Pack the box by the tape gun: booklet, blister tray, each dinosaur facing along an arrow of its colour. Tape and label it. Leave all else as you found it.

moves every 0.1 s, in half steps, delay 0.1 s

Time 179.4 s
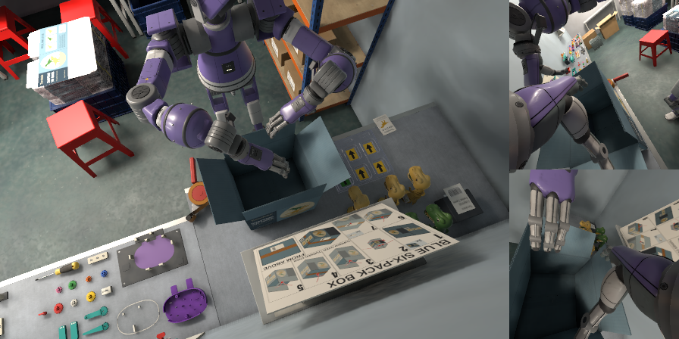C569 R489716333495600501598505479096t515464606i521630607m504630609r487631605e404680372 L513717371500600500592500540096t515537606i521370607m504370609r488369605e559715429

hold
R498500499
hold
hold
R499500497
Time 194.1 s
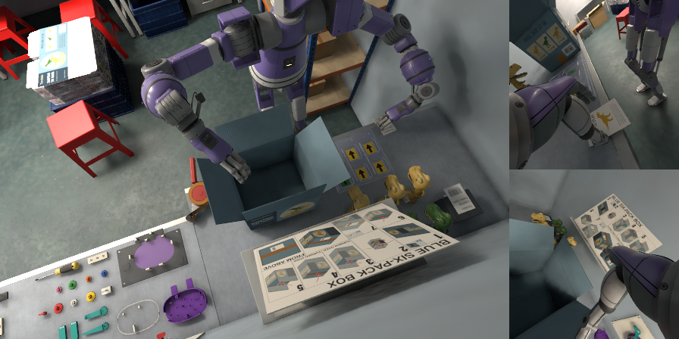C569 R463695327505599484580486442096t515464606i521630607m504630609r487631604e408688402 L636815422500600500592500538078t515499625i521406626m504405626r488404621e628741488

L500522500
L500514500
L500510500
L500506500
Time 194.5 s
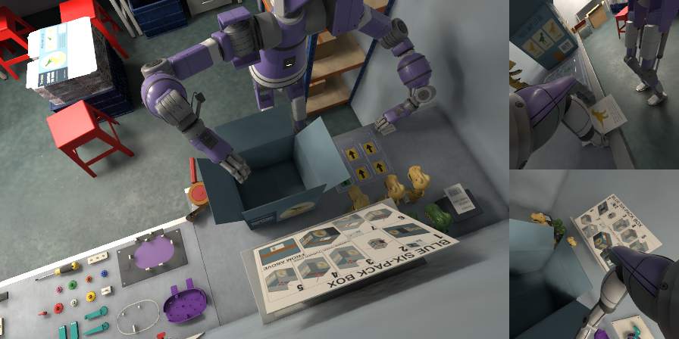C569 R463695327505599484580486442096t515464606i521630607m504630609r487631604e408688402 L635820422500600500592500538082t515502624i521405626m504405625r488404621e626744486

hold
hold
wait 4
L499498502
hold
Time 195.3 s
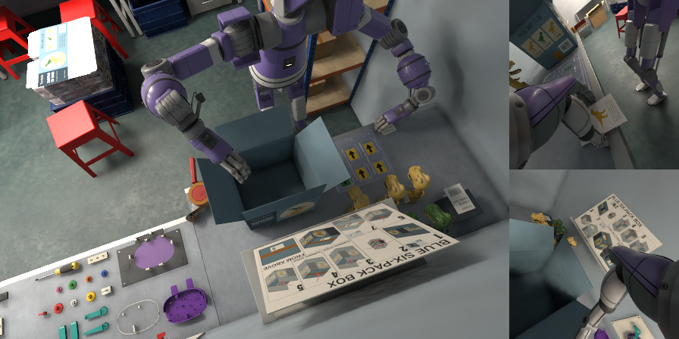C569 R463695327505599484580486442096t515464606i521630607m504630609r487631604e408688402 L635820422500600500592500538082t515502624i521405626m504405625r488404621e626744485

L500500500
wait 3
L500502500
hold
L500502500
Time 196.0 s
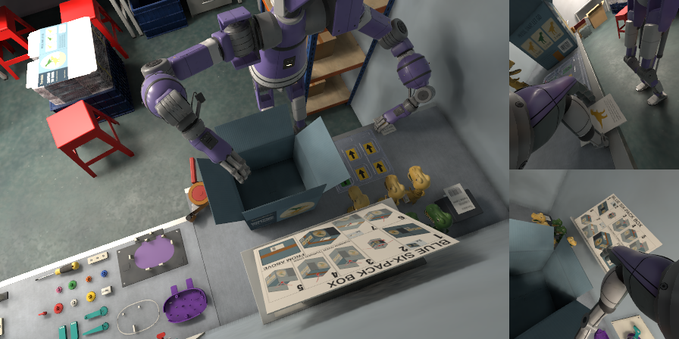C569 R463695327505599484580486442096t515464606i521630607m504630609r487631604e408688402 L635821422500600500592500538082t515502624i521405626m504405625r488404621e626744486

L500502500
L500504500
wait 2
Lt500495500i500504500m500505500r500505500
L500502500t500489500i500510500m500511500r500511500
Lt500488500i500511500m500512500r500512500
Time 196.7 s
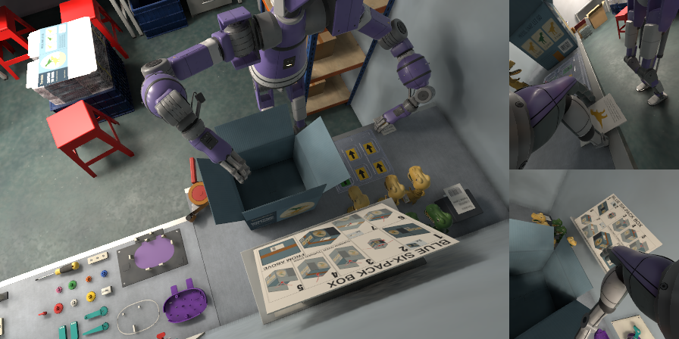C569 R463695327505599484580486442096t515464606i521630607m504630609r487631604e408688402 L635821422500600500592501538077t515499624i521407626m504406625r488407621e626744485

Lt500489500i500511500m500512500r500512500
Lt500501500i500499500m500508500r500511500
Lt500497500i500501500m500499500r500502500
Lt500492500i500502500m500499500
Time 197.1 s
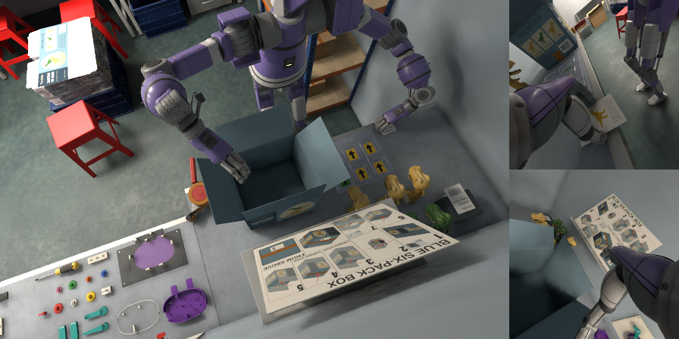C569 R463695328505599484580486442096t515464606i521630607m504630609r487631604e408688402 L635821422500600500592500538063t515494624i521414626m504417625r488422622e626744485

Lm500498500
Lt500492500i500504500m500502500r499500500
Li500505500m500503500r500501500
hold
L500502500t500492500m500503500r500501500
hold
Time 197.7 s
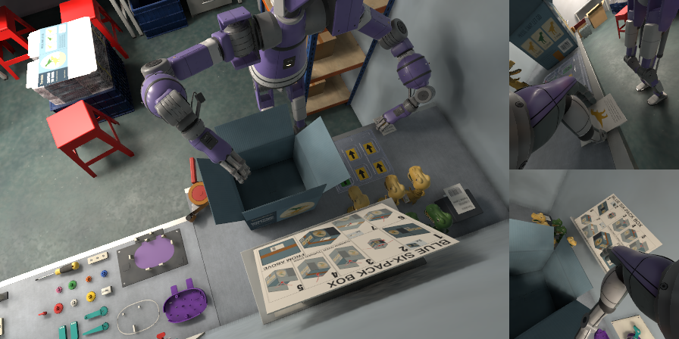C569 R463695328505599484580486442096t515464606i521630607m504630609r487631604e408688402 L635820422500600500592500538060t515491624i521416626m504416625r488420622e626744485

hold
Lt500493500i500505500m500504500r500502500
L499502502t500492499i500506499m500505499r500503500
Lt500491499i500506499
Lt501490499i500505500
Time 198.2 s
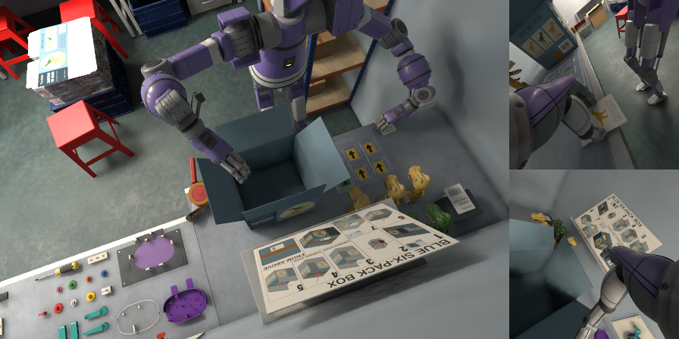C569 R463695327505599484580486442096t515464606i521630607m504630609r487631604e408688402 L635820422500600500592500538052t515486625i521420625m504418625r487422622e626744486

Li500505500m500505500
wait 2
L500500500
L500496500
L502488501
L502474501
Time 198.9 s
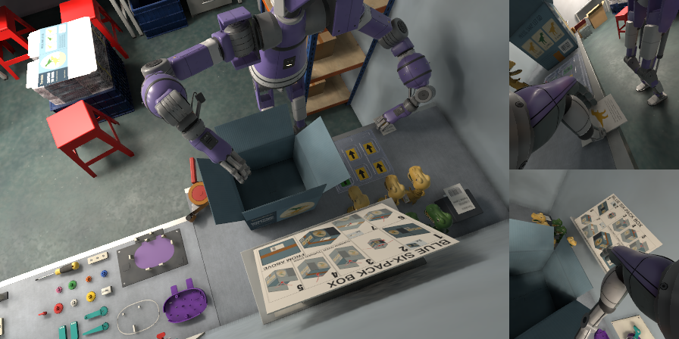C569 R463695327505599484580486442096t515464606i521630607m504630609r487631604e408688402 L635819422500600500592500538052t515487625i521421625m504418626r487423622e626744486

L500452500
L498430499
L497408498
L493396496
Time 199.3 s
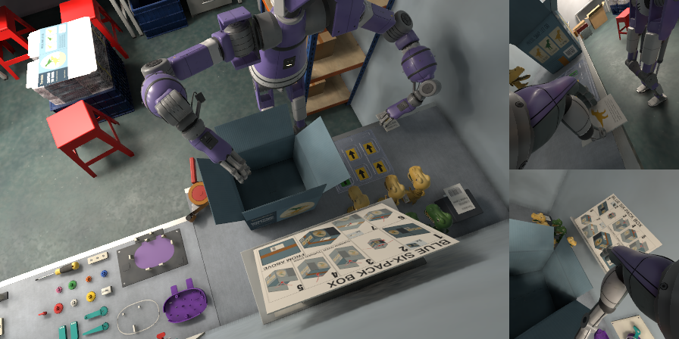C569 R463695328505599484580486442096t515464606i521630607m504630609r487631604e408688402 L635807422500600500592500538052t515486625i521421625m504418626r487423622e629738489

L484400487
L477414480502500501500
L477440480
L481462482501500498500
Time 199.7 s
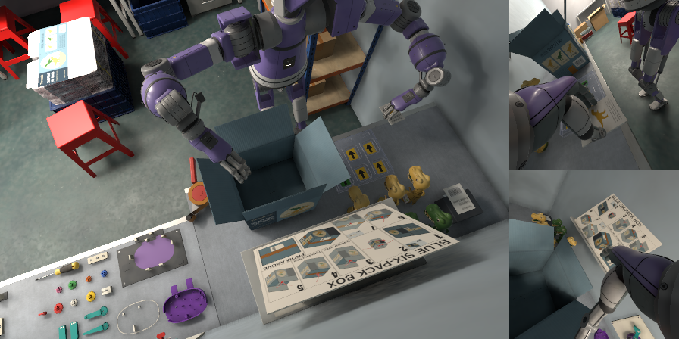C569 R463695328505599484580486442096t515464606i521630607m504630609r487631604e408688402 L632787419501600500592499538052t515486625i521421625m504418626r487423622e633728493

L488482489
hold
hold
B500499499
B503495490
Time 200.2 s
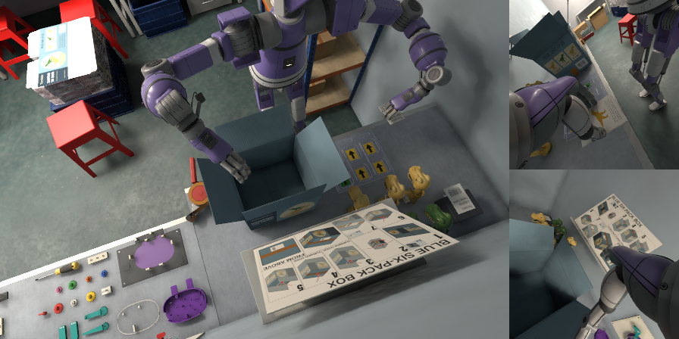C569 R463695328505599484580486442096t515464606i521630607m504630609r487631604e408688402 L629783417501600501592498538052t515486625i521421625m504418626r487423622e634727492

B509488475
B515480458
B520473445
B522469438
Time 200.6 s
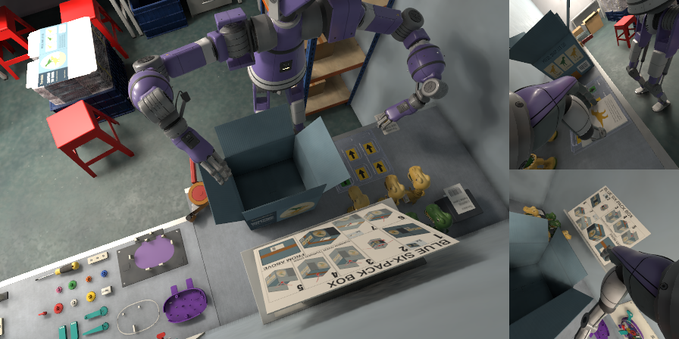C569 R446695327504599483574486435096t515464606i521630607m504630609r487631604e400688405 L620783400501600500596499529052t515486625i521421625m504418626r487424622e632727479

B522469437
B520472442
B516477453
B511484468
